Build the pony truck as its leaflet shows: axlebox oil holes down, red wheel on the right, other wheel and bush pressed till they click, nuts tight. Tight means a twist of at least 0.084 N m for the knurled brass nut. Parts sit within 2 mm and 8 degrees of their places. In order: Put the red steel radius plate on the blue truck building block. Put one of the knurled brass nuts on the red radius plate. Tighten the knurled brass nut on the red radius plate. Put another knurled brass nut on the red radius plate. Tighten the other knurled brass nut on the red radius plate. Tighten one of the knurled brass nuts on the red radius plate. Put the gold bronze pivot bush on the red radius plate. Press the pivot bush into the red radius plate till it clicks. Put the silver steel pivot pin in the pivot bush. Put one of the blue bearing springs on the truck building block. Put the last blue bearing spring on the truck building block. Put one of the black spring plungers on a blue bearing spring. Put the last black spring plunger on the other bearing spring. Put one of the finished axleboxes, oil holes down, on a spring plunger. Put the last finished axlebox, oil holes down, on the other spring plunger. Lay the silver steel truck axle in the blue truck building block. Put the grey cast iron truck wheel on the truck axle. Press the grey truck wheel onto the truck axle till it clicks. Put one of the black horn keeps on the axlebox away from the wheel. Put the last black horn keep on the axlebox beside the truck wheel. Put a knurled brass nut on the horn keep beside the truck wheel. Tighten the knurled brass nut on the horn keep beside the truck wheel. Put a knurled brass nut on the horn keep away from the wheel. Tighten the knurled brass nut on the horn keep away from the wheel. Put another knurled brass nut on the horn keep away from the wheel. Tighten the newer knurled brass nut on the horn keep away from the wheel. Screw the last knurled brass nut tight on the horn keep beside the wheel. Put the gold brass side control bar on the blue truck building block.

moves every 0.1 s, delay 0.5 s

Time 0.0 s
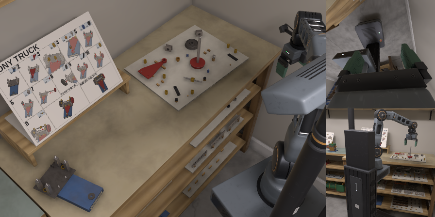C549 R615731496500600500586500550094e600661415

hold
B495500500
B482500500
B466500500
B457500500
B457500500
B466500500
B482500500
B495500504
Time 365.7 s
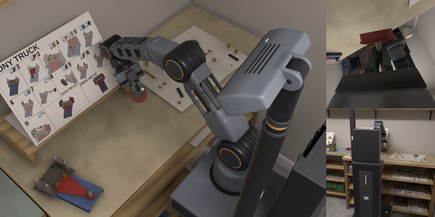C549 R478756487543580458585480548012e516686456

R450503461494529508500
R451507464493527507500
R453514469493523506500
R456519474494517505500
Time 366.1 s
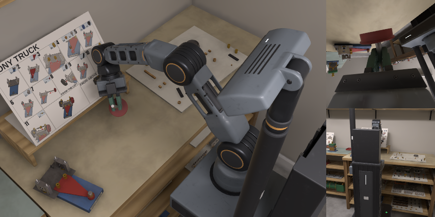C549 R458754468513583446599489507012e516681449

R464521481496510503500
R474520489498505502500
R484516495
R491510498
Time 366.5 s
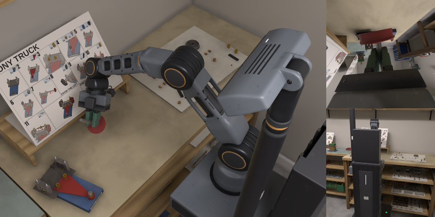C549 R438756451481579441595499468012e514681443

R496503500
hold
R500499501
hold
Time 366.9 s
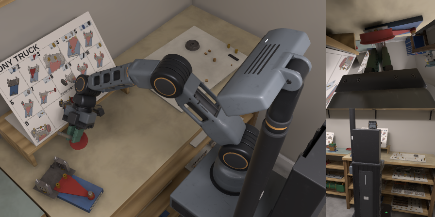C549 R423765443468574441588500453012e506687442

hold
hold
R503498501502500499500
R506498502505500498500
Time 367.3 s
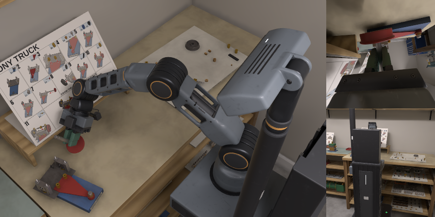C549 R420768442467574441588501453012e504689442

R511499504511501496500
R514502507517501494500
R515504510521501493500
R513507513523501492500
R510508515524502492500
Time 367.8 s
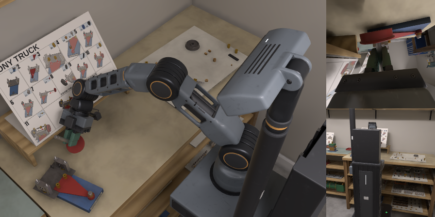C549 R420768442468574441588501452012e504689442

R507509516524502492500
R503509517524501492500
R500510516524501492500
R497511515524502493500
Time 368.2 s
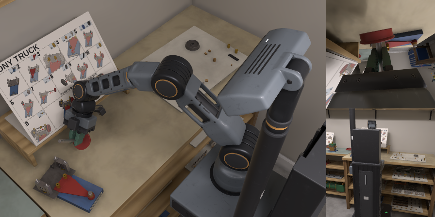C549 R426769445473587460588504452012e508684438

R496511514523502493500
R496511512521501493500
R497512510519501494500
R497510506513501496500
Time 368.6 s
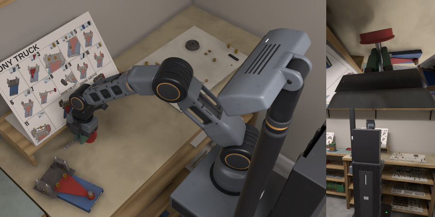C549 R429774452484598492588510453012e507683434

R498507503507500498500
hold
R501500500502500500500
hold
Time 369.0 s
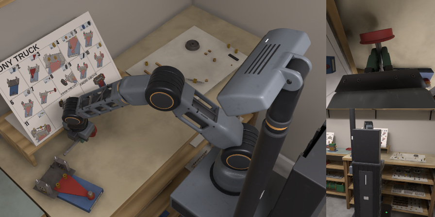C549 R427779458495597524588516455012e502688430

R500499500
hold
hold
hold
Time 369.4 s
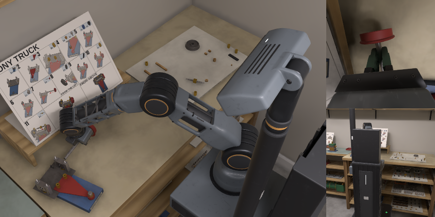C549 R427783459499594535588518457012e499691429

R500498498
R499498496
R498498494
R497499493
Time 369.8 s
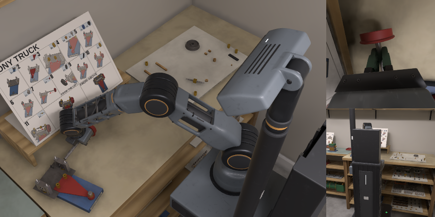C549 R427783459498593536588518457012e498692428

R497499493
R497499494
hold
R498498496
R498498495
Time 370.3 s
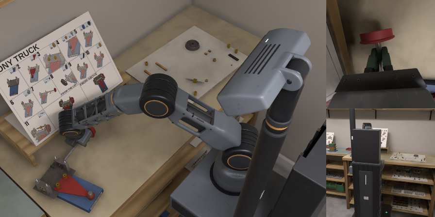C549 R426783458498593536588518457012e498692428

hold
R498499495
hold
hold
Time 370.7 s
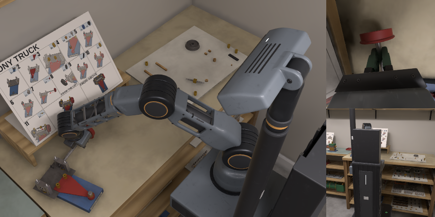C549 R425783457499593536588518457012e498692427

R499499497
R500498499
hold
R500497499
R501497499
R501498498
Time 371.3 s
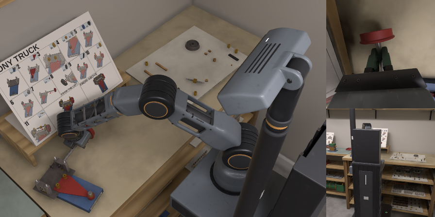C549 R425783456499593536588518456012e498692427

R501499498
R500500499
R500500499
R499500499
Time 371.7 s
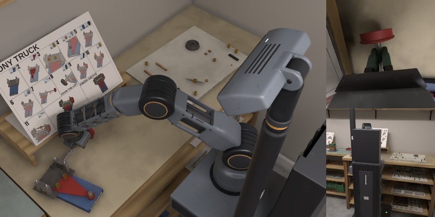C549 R425783456499593537588518456012e498692427

R499500500
R498498500
R498497500
R499496500
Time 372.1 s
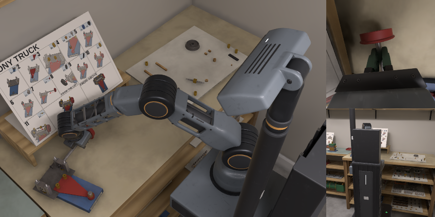C549 R425783456498593536588518456012e498692427

R501496499
R502496498
R503498498
R502499498
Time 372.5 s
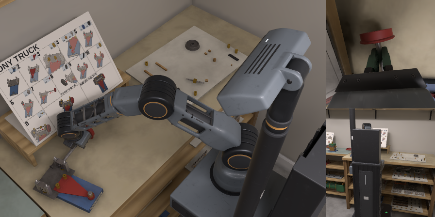C549 R425783457498593536588518457012e497693427

R502501499
R501502499
R500502500
R499502501
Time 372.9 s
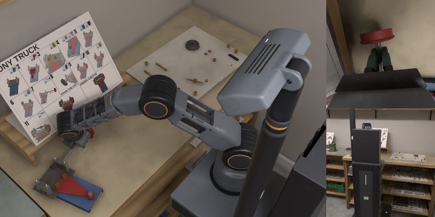C549 R425782456498593536588518456012e498692427

R498501501
R498499501
R498498500
R499497500
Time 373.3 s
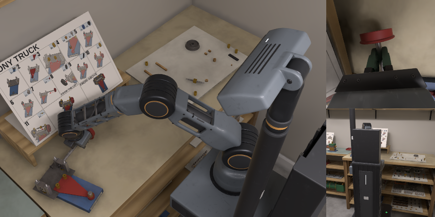C549 R425783456498594535588519456012e498692427

R500497499
R501497499
R501498498
R500499498
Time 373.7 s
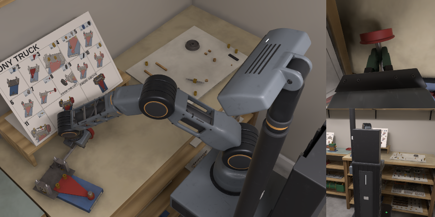C549 R425783456498594535588518457012e498692427

R500500498
R500500499
R500500499501500499500
hold
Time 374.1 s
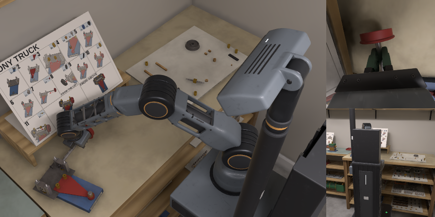C549 R425782456498593536588518457012e498692427

hold
hold
R500500499
R499500497
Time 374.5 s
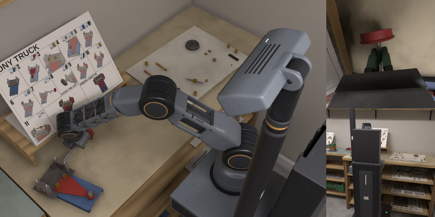C549 R425782455498593536588518456012e498692427

R498500494
R497500493
R497500494
R498500496
R499500497
R499500497
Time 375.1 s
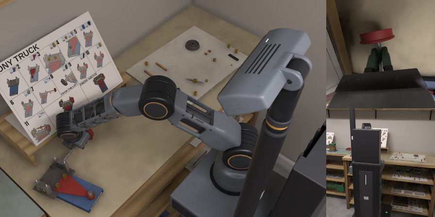C549 R424782455498594535588518456012e497693426

R498500496
hold
hold
R499500498
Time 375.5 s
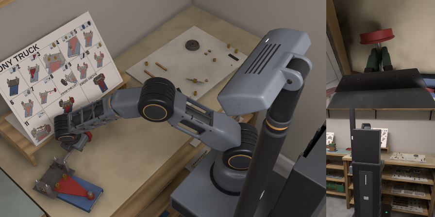C549 R423782453498594535588518456012e497693425

R500500499
R500499499
hold
R500499499
R501499499
R501500499
R501501499
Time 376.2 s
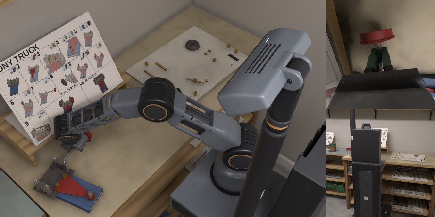C549 R423782453498594535588518456012e497693425

R500502499
hold
R499501500
R498500500
R498499500
R499498500
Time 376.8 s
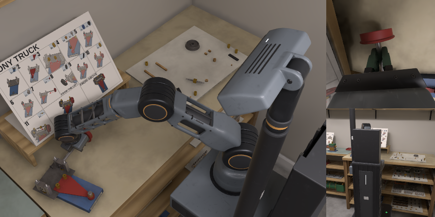C549 R423782453498594535588518456012e497693425

R500498499
R501497499
R501498498
R502499498
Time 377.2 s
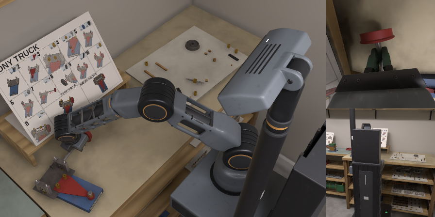C549 R423783453498594535588518457012e497693426

R502500498
R501501498
R500502499
R499502500
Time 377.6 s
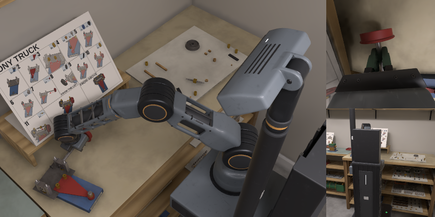C549 R423782453499593536588518456012e497693425

R498501500
R497500500
R498499500
R498497500
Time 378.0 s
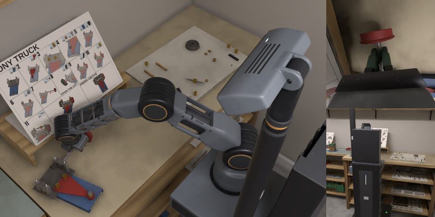C549 R424783453499593536588518455012e497693425

R499497499
R500497498
hold
R500498497
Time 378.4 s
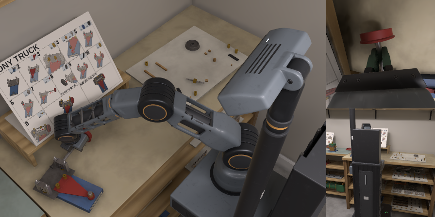C549 R423783453498594535588518457012e497694426

R499499497
R499500497
R499500497
hold
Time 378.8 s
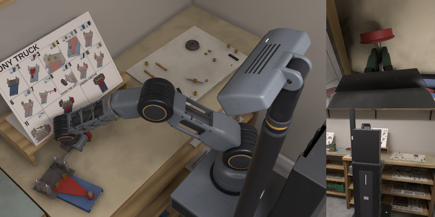C549 R423782453499593536588518456012e497693425

R499500496
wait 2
R499499498
R500499499
R501499500
R501499501
